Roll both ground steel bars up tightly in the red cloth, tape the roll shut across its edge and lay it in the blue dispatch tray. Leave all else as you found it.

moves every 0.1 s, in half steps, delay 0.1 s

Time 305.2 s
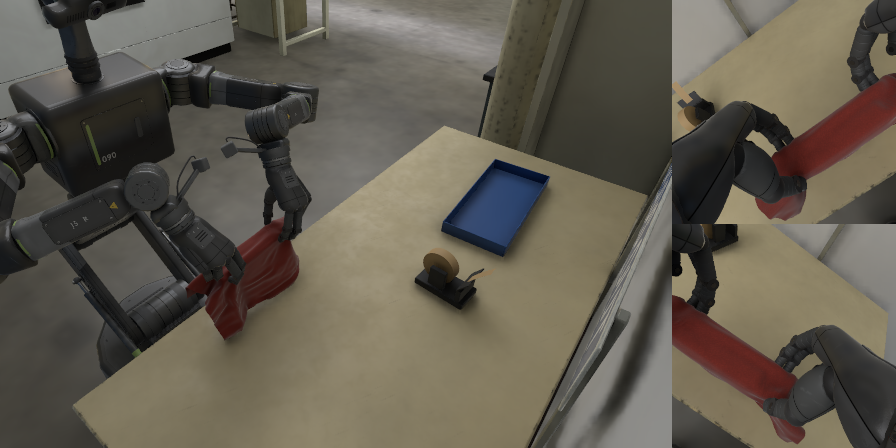C540 R443654405500597523585512448039t516515625i524570625m507569627r490543556l478542551e349622380 L467653433478597495433488573038t517488625i524433626m507435627r490457556l478458551e473625530

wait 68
R501508499 L501508499
R510520493 L507522493
R527532479497500497500 L525532480499502499500
R545530466494500494500 L544532464496502496500
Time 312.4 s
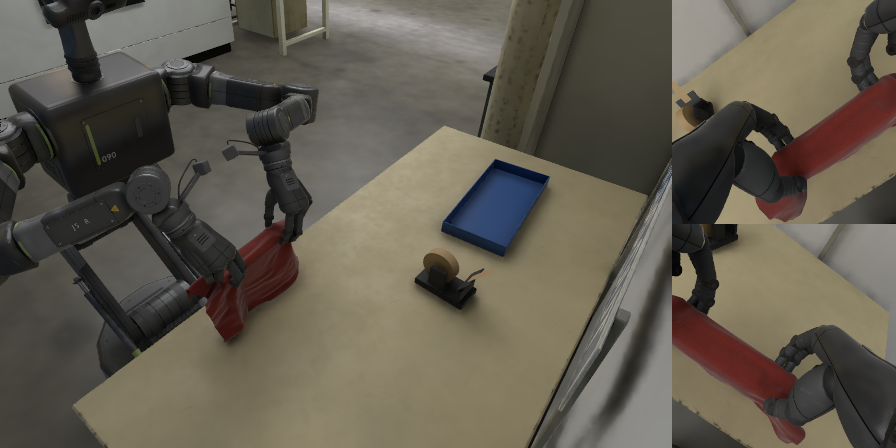C540 R444657404500597523585512448039t516515625i524570625m507569627r490543556l478542551e350624381 L468657432478597495433488573038t517488625i524433626m507435627r490457556l478458551e473627529

R558532453494500492500 L558532453494500492500
R561532450491498489500 L561532450491500489500e493512470
R552530456486498480500e517518508 L554528457484500482500e496516484
R541522467479500473500 L542522466477500475500e497522503
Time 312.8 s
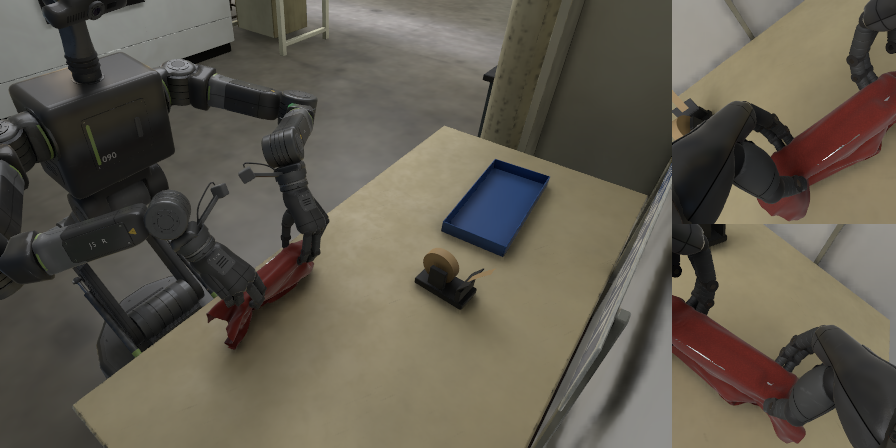C540 R456665394505598518585505448039t516516625i524570625m508569627r490543556l478542551e355628383 L480664423484598491432495573038t518488625i524433626m507435627r490457556l478458551e472630524

R528514477473500468500i498480494 L528514477474500469500
R518512487474500469500 L518510487474502469500
R511508491479500473500 L511508491477502475500
R507504493486500480500 L508506494484502482500
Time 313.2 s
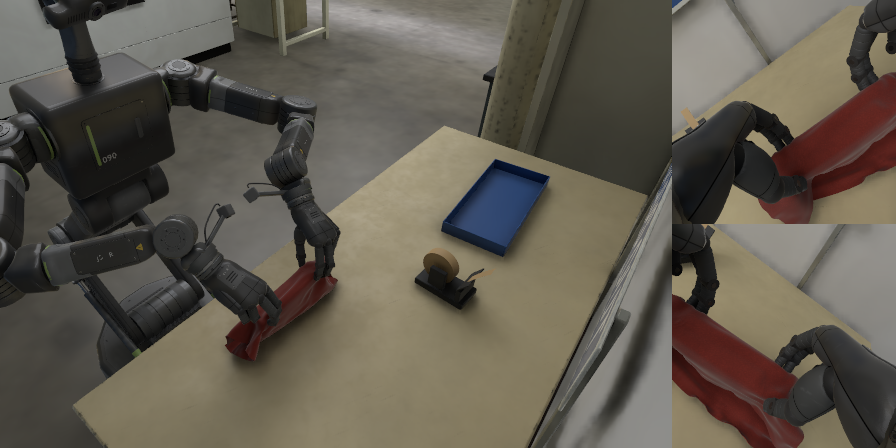C540 R463669389525597501584479449039t516515625i524570625m508569627r490543556l478542551e352634383 L486668418503597475434521572038t518488625i524433626m507435627r490457556l478458551e471636527

R503500497 L504500496490500490500
L500496500496500496500
R497494503499498499500
hold
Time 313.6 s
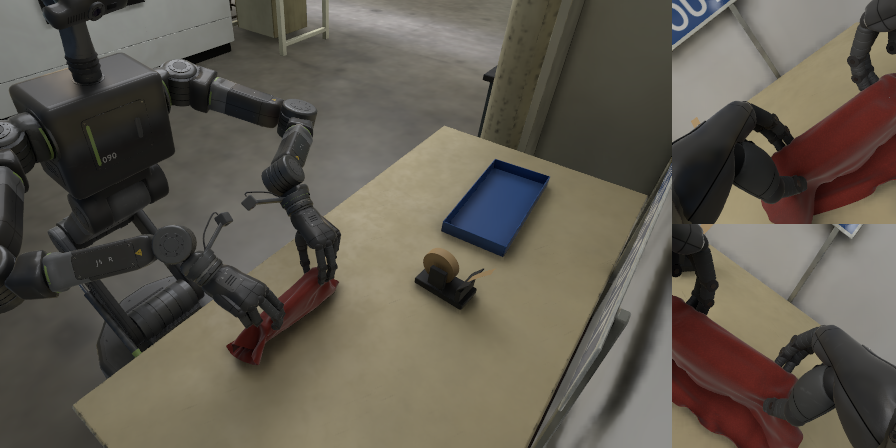C540 R464670388532595497582471450039t516515625i524570625m508569627r490543556l478542551e351635383 L488669416509595470435529571038t518488625i524433626m507435627r490457556l478458551e471637528

hold
hold
hold
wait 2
R508500494504500507500 L507498493506500506500
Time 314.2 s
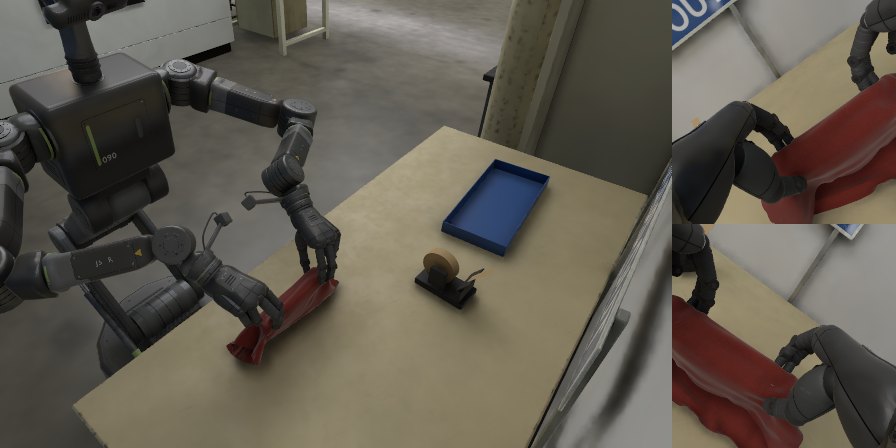C540 R464670388532595497582471451039t516515625i524570625m508569627r490543556l478542551e351635383 L487669416509595470436529571038t518488625i524433626m508435627r490457556l478458551e471637528

R520506483511500514500 L520504483510500513500
R534512472517500523500 L535512473517500520500
R542516466520498525500 L542516466520502525500
R545516463523500528500 L547516464523500528500
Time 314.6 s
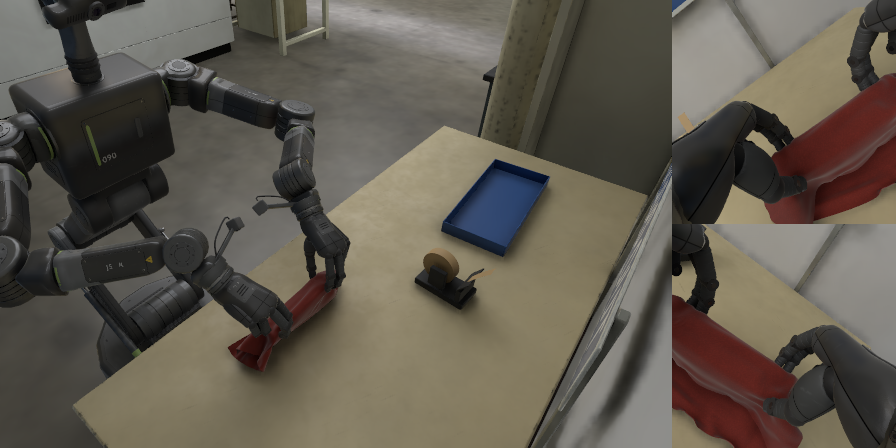C540 R470673383519598507585487449039t516515625i524570625m508569627r490543556l478542551e360632386 L493673412497598480433513573038t518488625i524433626m508435627r490457556l478458551e469634518

R544514464521500527500 L544514464521500527500
R535510470520500523500 L535512470517500523500
R525508477514500517500 L525508480514500517500
R513504490507500510500 L511502491507500510500
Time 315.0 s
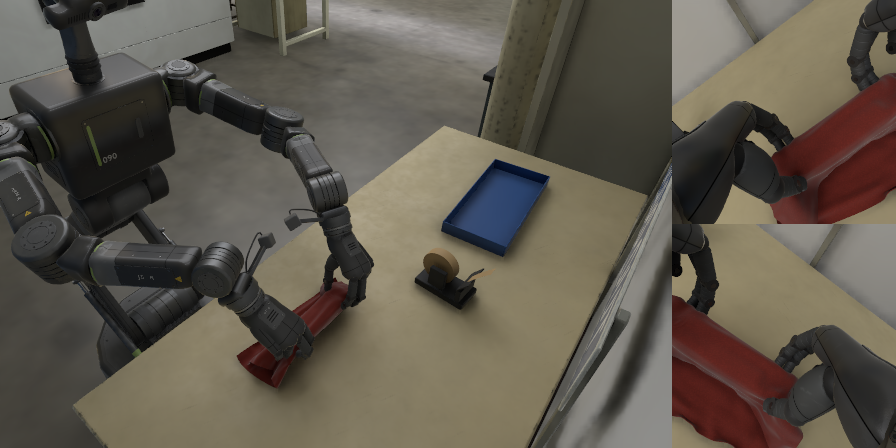C540 R477677377503598521585509448039t516516625i524570625m508569627r490543556l478542551e377629398 L501676406481598493432492573038t518488625i524433626m507435627r490457556l478458551e461629500

hold
L497494503
hold
hold
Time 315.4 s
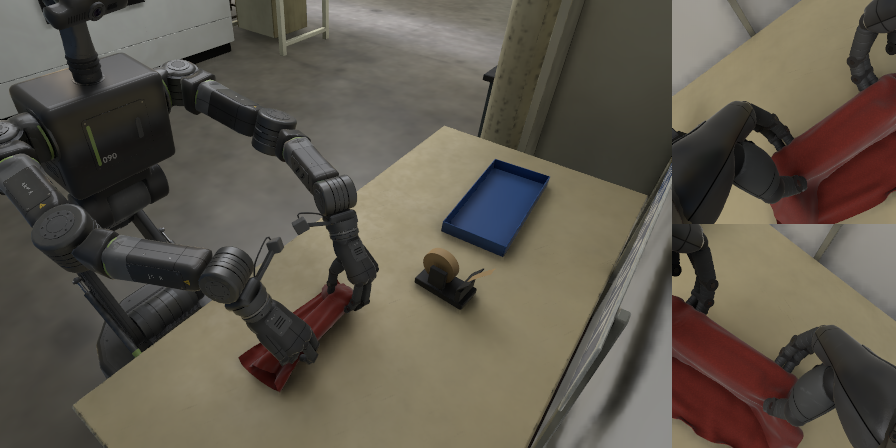C540 R478677376501598521585510448039t516516625i524570625m508569627r490543556l478542551e380628400 L501677405479598494432490573038t518488625i524433626m507435627r490457556l478458551e459629497

hold
R486498511 L486498511
R475504520500498497500 L476504521499502499500
R463512528497498494500e446518458 L465512530496502496500e533522561
R459516533494500492500e440518458 L459518536494500492500e533524566
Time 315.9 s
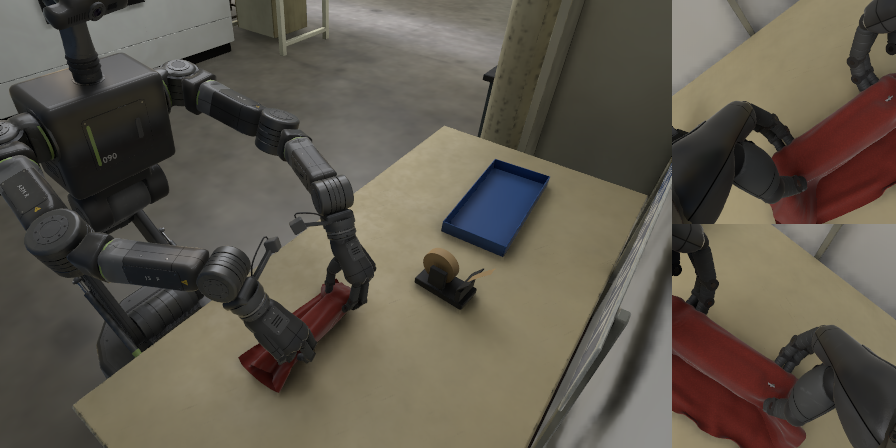C540 R475679378502598521585509448039t516516625i524570625m508569627r490543556l478542551e373631395 L499678407480598494433491573038t518488625i524433626m507435627r490457556l478458551e463631504

R456522536493500493500e442520462 L456522536491500492500e527526566
R461524531493500490500e450524473 L462524533491500492500e519526555
R469522526494498492500e462522482 L469522526493502493500e511522540
R476518521496498493500e473516487 L476518518494502494500
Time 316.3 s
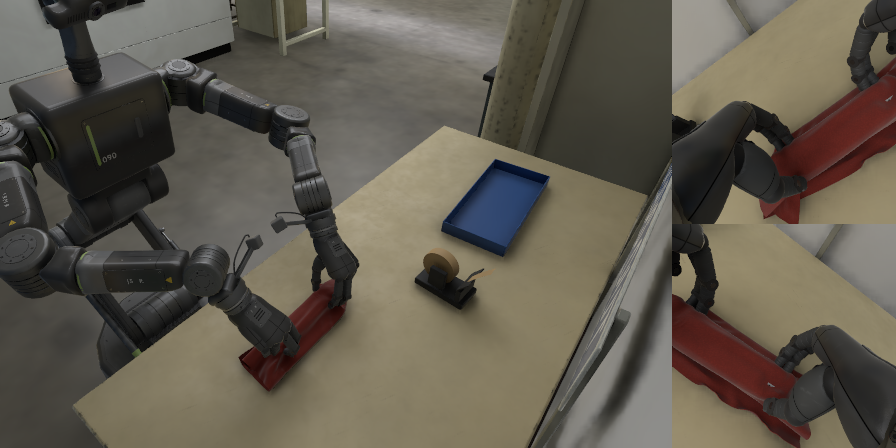C540 R468684384508598516585501448039t516516625i524570625m508569627r490543556l478542551e362635388 L491683413487598489432499573038t518488625i524433626m508435627r490457556l478458551e468636516

R484508513 L486508511
hold
hold
R499494501
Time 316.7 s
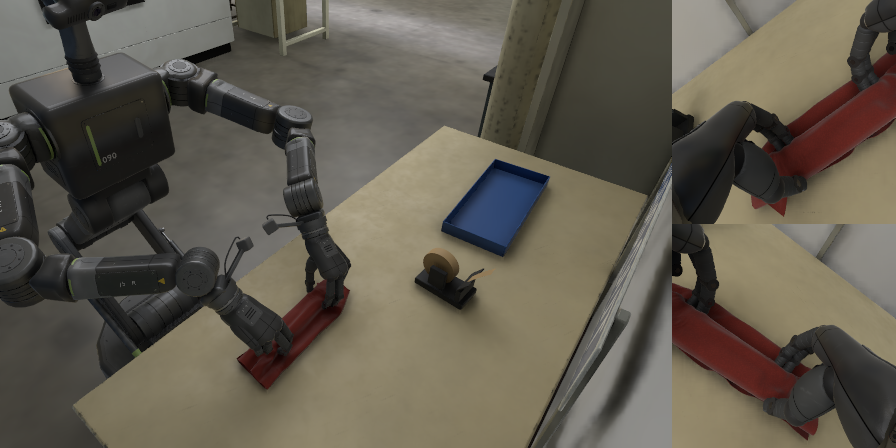C540 R466686386510598514585498448039t516516625i524570625m508569627r490543556l478542551e360636387 L489686415488598487432502573038t518488625i524433626m508435627r490457556l478458551e468638519

L497494503
hold
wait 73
R508498494 L507496493
R520500486 L518498484
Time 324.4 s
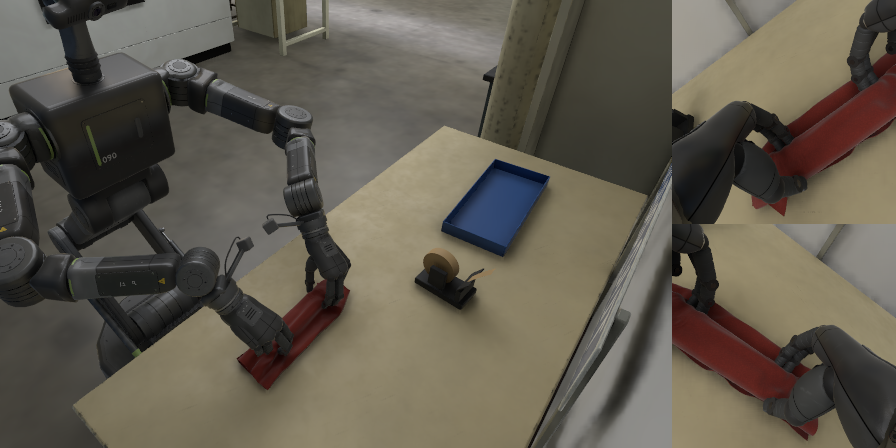C540 R466686386510598514586499448039t516516625i524570625m508569627r490543556l478542551e360636387 L489686415488598487432501573038t518488625i524433626m507435627r490457556l478458551e468638518

R527498479 L527498479
R530496476 L530496476
R530492476499500499500 L530494476
R530494476 L530494476
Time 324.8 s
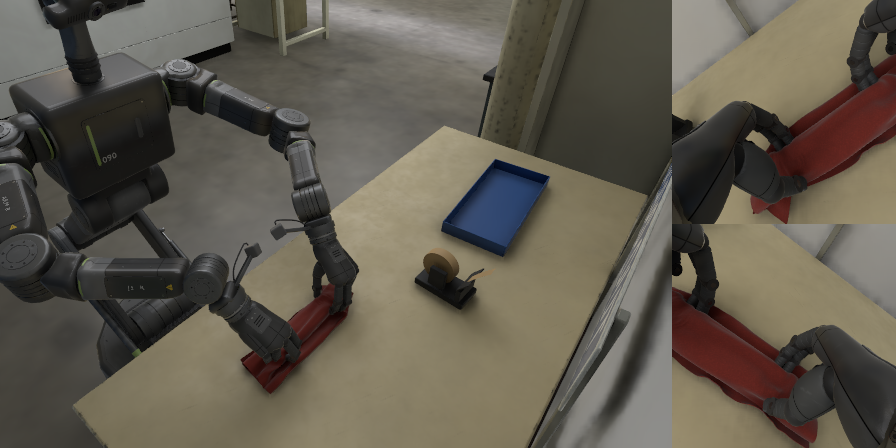C540 R471687381510598514585499448039t516516625i524570625m508569627r490543556l478542551e367636391 L495686410488598487432501574038t518488625i524433626m507435627r490457556l478458551e465637511

R527494479 L527494479
R524494482 L524494482
R513494490 L513494490
L503494497
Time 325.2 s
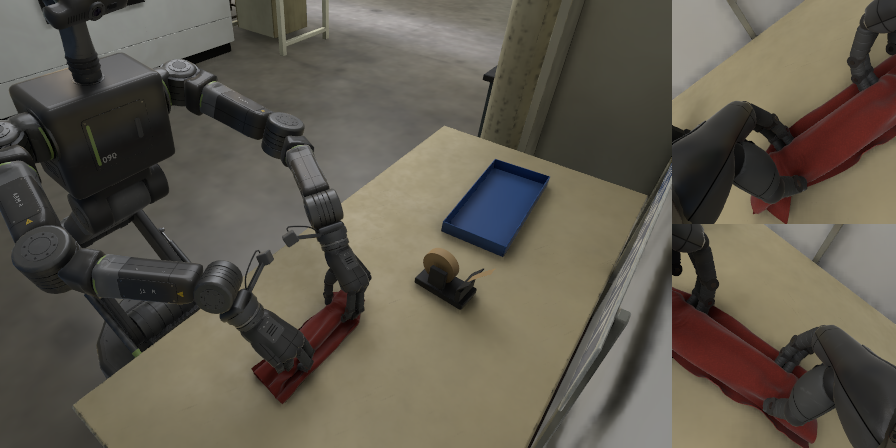C540 R477687377510598514585498448039t516516625i524570625m508569627r490543556l478542551e373635395 L501687406488598487432501574038t518488625i524433626m507435627r490457556l478458551e462636504

R497494503
hold
hold
hold
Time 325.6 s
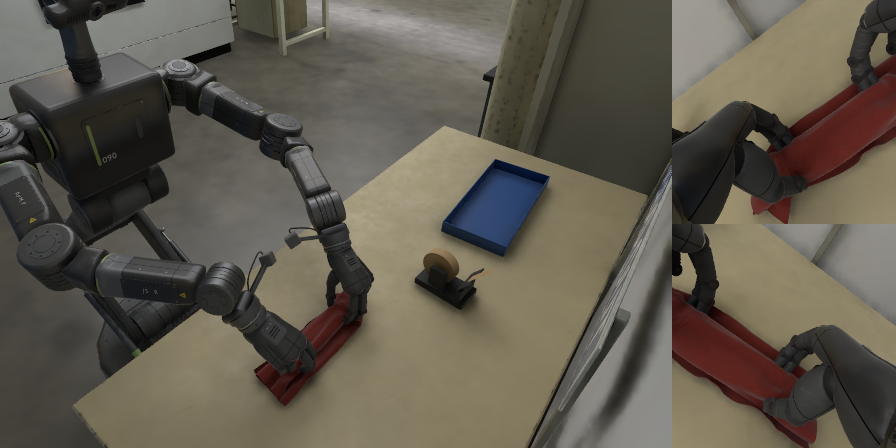C540 R477687377510598514585498448039t516516625i524570625m508569627r490543556l478542551e373635395 L501687405488598487432501574038t518488625i524433626m507435627r490457556l478458551e462636504

R497494503
R494494506 L493494504 B502500500
R490494510 L489494509 B504500500
R486494511 L486494511 B507500500
R483496514 L482494516 B510500500
R479494518 L477494517 B512500500
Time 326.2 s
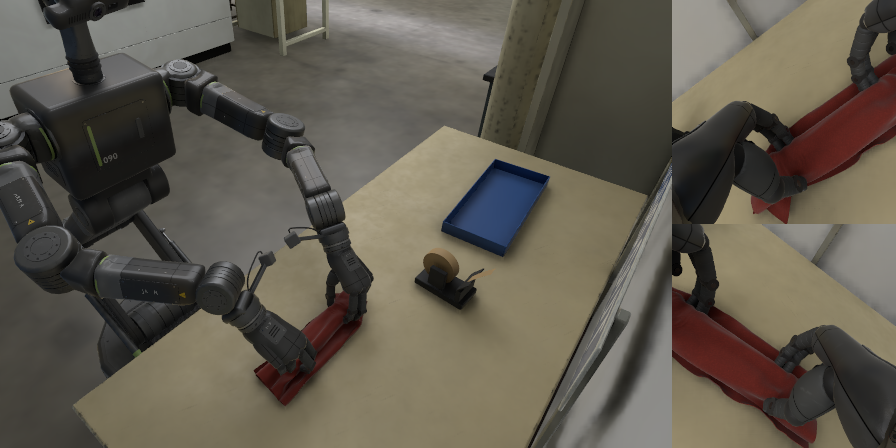C540 R477687377511598514585498448039t516516625i524570625m508569627r490543556l478542551e372636392 L501686405488598487432502574038t518488625i524433626m507435627r490457556l478458551e466637506

R476496521 L475496520 B513500500
R472492523e477498483 L472494523e513500527 B515500500
R473492521e479496485 L472494523e511498525 B515500500
R476494521e480498486 L475494520e509500523 B514500500
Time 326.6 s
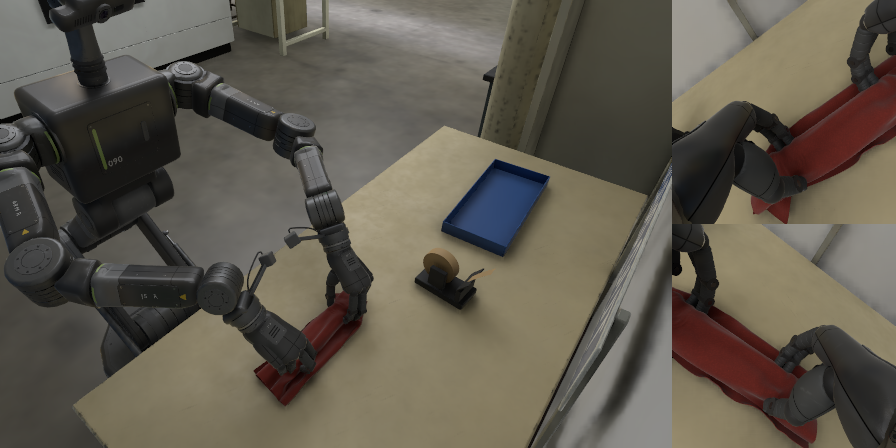C540 R477687377511598514585498448039t516516625i524570625m508569627r490543556l478542551e371636384 L501686406488598487432502573038t518488625i524433626m507435627r490457556l478458551e473637508

R476494521e483502489 L475496520e507504521 B513500500
R479494518e486502492 L477494517 B512500500
R482494516e489502494 L482494516 B510500500
R486494511e494502497 L486494511 B507500500
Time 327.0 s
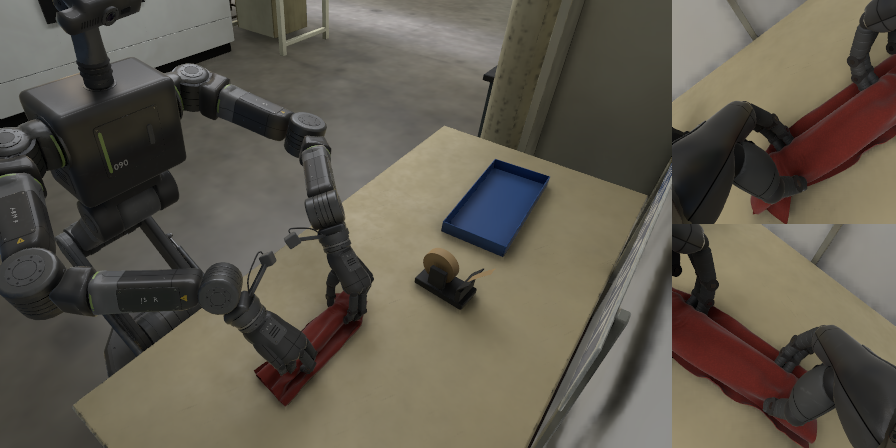C540 R477687377511599514585498448039t516516625i524570625m508569627r490543556l478542551e371636379 L501686405488598487432502573038t518488625i524433626m507435627r490457556l478458551e479638509

R492494509e499500499 L490494507
hold
hold
hold
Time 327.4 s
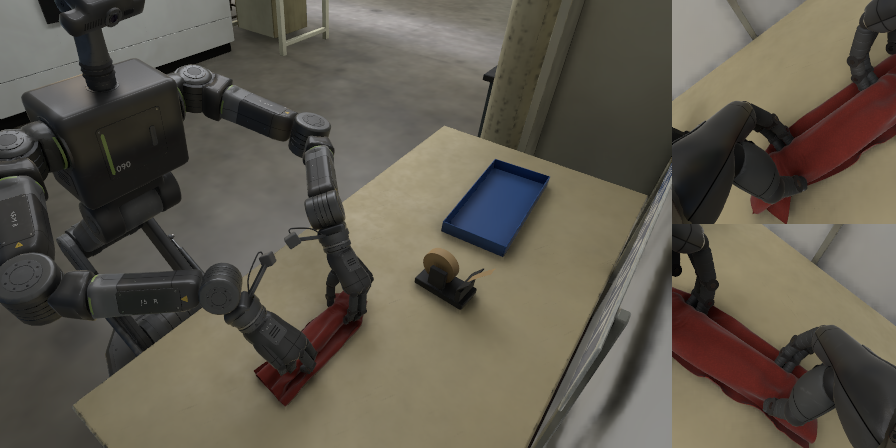C540 R477687377510598514585498448039t516516625i524570625m508569627r490543556l478542551e371636378 L501687406488598487432501573038t518488625i524433626m507435627r490457556l478458551e480638509

hold
R487500510 L487500510
R473502521 L473502521
R455502537 L455502537
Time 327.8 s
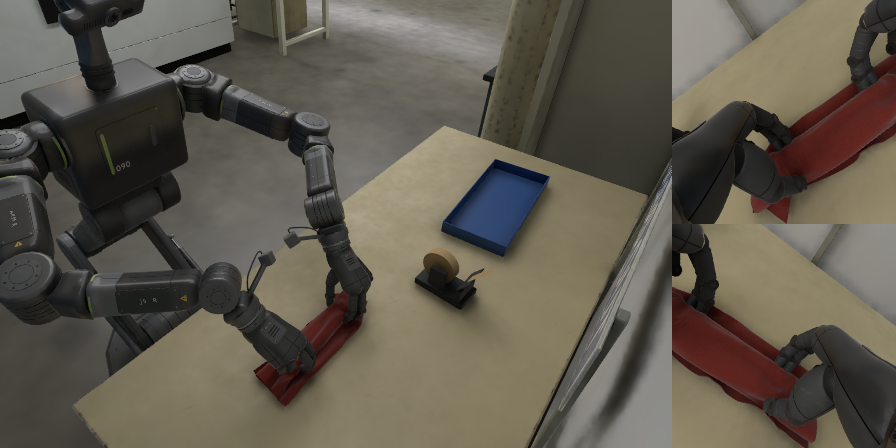C540 R476687378510598514585498448039t516516625i524570625m508569627r490543556l478542551e369637377 L499687407488598487432501573038t518488625i524433626m507435627r490457556l478458551e480639511

R444498545 L444498545
R438498551 L438496551
R438498551 L438494551
R438500551e460502486 L438496551e507502541
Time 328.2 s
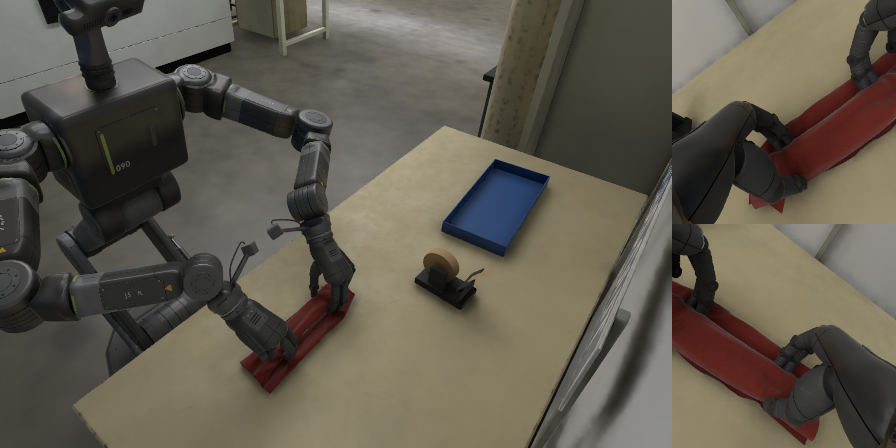C540 R465687387511598513585498448039t516516625i524570625m508569627r490543556l478542551e360638373 L489687415489598487432502573038t518488625i524433626m507435627r490457556l478458551e482641521

R438498551e462500487 L437496550e504500538
R437498553e465502490 L437496550e503502537
R437498553e465506493 L437496553e502506535
R438500551e467506493 L438496551e502506533
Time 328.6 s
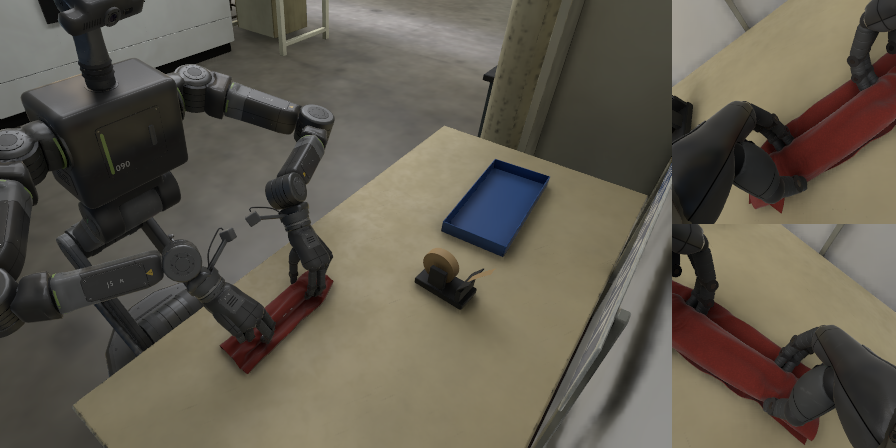C540 R453687397511598513585498448039t516516625i524570625m508569627r490543556l478542551e352639371 L476687425489598487432502573038t518488625i524433626m507435627r490457556l478458551e483642529

R439500550e470506496 L439496550e500506528
R448498544e476506496 L446496543e499504521
R461498534e484504499 L459496533e499502516
R479498518e492502500 L477496517
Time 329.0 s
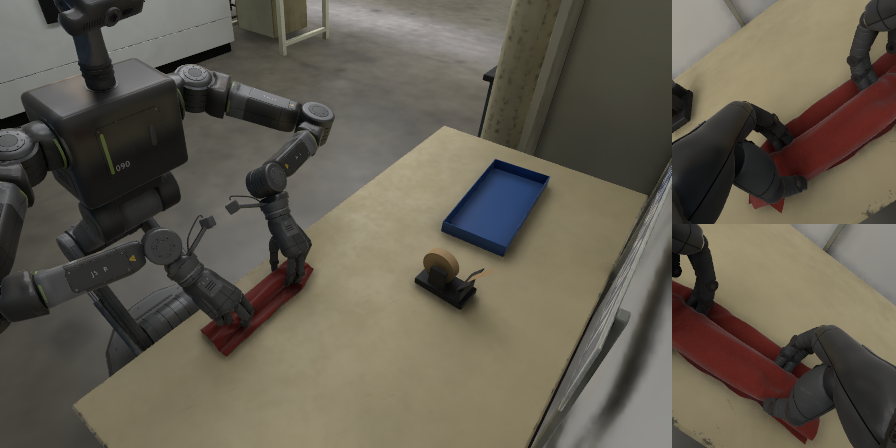C540 R442687406511598514585498448039t516516625i524570625m508569627r490543556l478542551e347640370 L465687435489598487432502573038t518488625i524433626m507435627r490457556l478458551e482643534

Re497500500
hold
R499498501
hold
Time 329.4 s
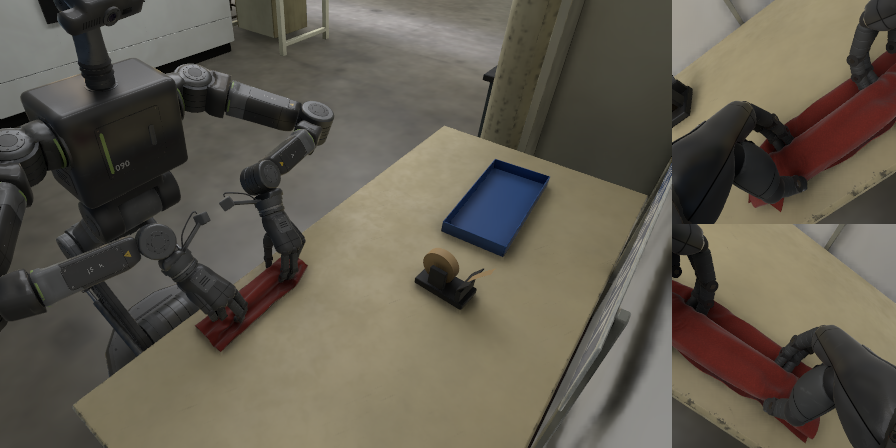C540 R440687407511598514585498448039t516516625i524570625m508569627r490543556l478542551e346640370 L464687436488598487432502573038t518488625i524433626m507435627r490457556l478458551e482643534

R499490501 L499486501
R500476500501500501500 L500472500501500501500
R504458499504500504500 L503456497504500504500
R506444497507498507500 L504444496506502508500
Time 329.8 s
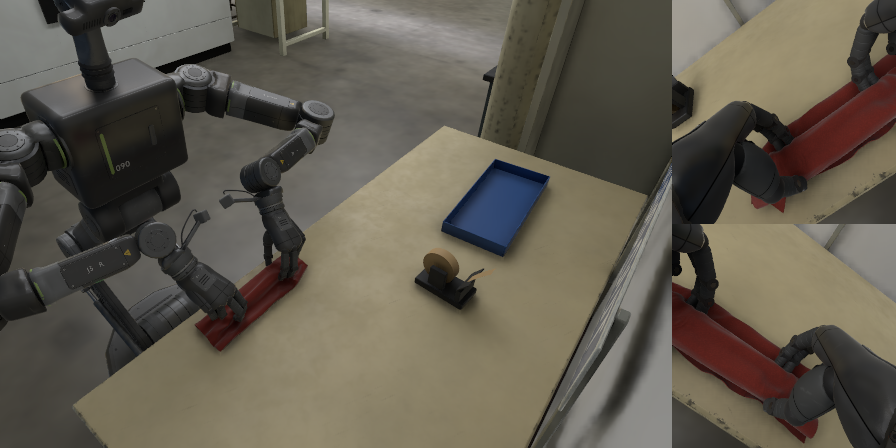C540 R440684407509598515585500447039t516516625i524570625m508569627r490543556l478542551e347638370 L464684436487598488432500573038t518488625i524433626m507435627r490457556l478458551e483641534

R507436496510498513500 L504438496510502513500
R507434496514500517500 L506434494514500517500
R510434493516500521500e533454498 L508434491517500523500
R511440491518500524500e535458501 L511440491518500524500
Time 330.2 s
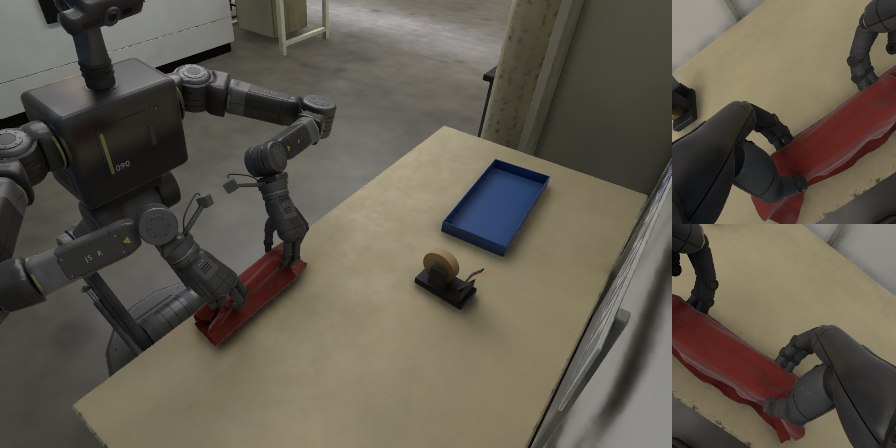C540 R442673406499597524584514448039t516516625i524570625m508569627r490543556l478542551e352631369 L465672435476597497433486573038t518488625i524433626m507435627r490457556l478458551e484634529

R518458487520498525500e540470506 L517458486520502525500
R524490482523498525500e542490511 L524490482521502527500
R530516476523500525500 L530516476521500527500
R532528473521500527500 L531528474521500527500
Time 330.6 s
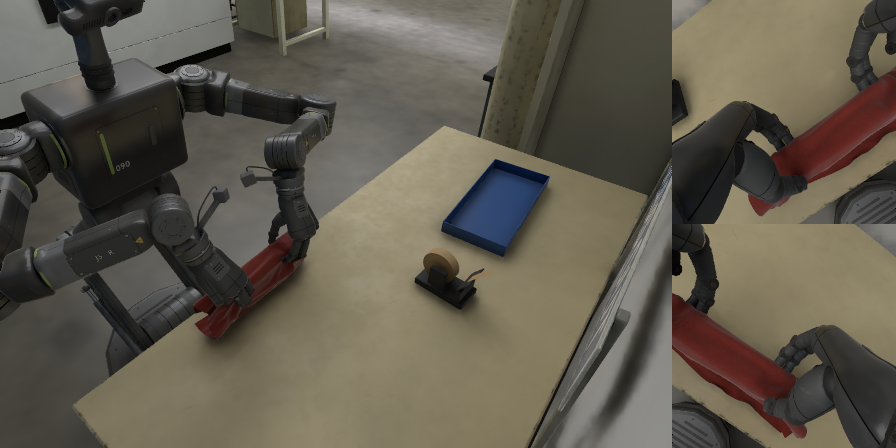C540 R446670403481591538580536452039t516516625i524570625m508569627r490543556l478542551e360628371 L469669431459591511437463569038t518488625i524433626m507435627r490457556l478458551e484631521

R531528474521500527500 L531530474521500527500
R530528476521500527500 L530528476520500525500
R528526477521500524500 L527526479520500525500
R524524482520500523500 L524522482518502524500
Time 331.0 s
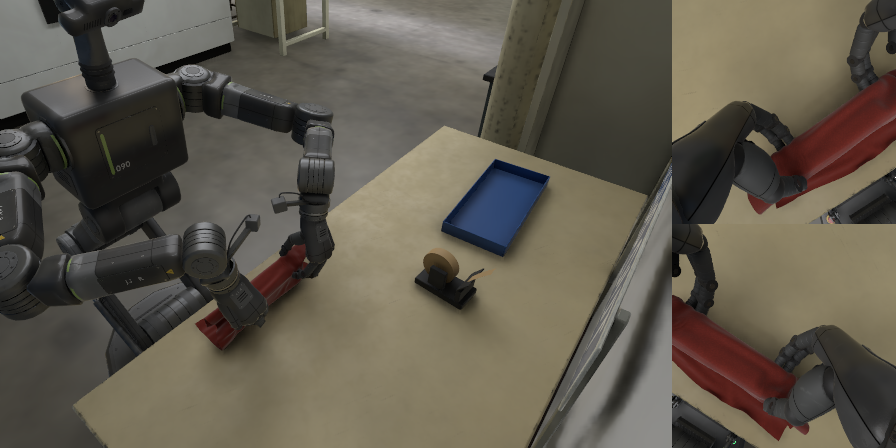C540 R452676398466579551571557459039t516516625i524570625m508569627r490543556l478542551e371630376 L475675427443579524446443562038t518487625i524433626m507435627r490457556l478458551e481632509

R523522483518500521500 L521520482517502523500
R521522482517500523500 L521520482517500523500
R518520484516498521500 L518518484516500521500
R516516487516498518500 L516516487514500517500
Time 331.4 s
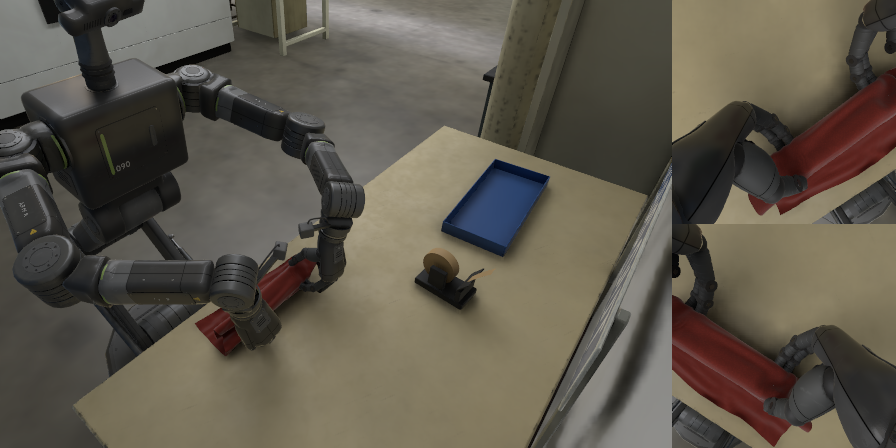C540 R456680394454566560561572467039t516516625i524570625m508569627r490543556l478542551e384631385 L479680423432566533456428554038t518487625i524433626m507435627r490457556l478458551e475632495

R510508493510500513500 L510510493510500513500
R504502499 L503502497
hold
hold
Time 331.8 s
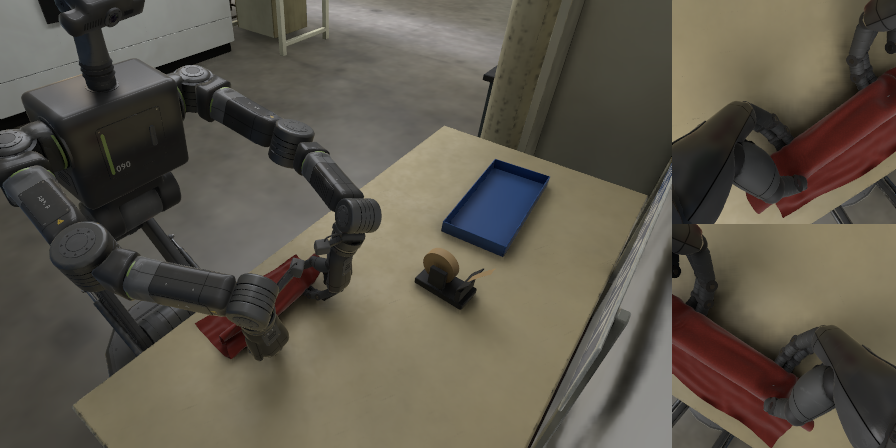C540 R457682393451560563557577471039t515516625i524570625m508569627r490543556l478542551e391630391 L481681422428560536461423550038t518487625i524433626m507435627r490457556l478458551e470631487

R497494503
hold
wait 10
R493500507496500493500 L493500507494500494500
R487506510489500486500 L489504509489500486500
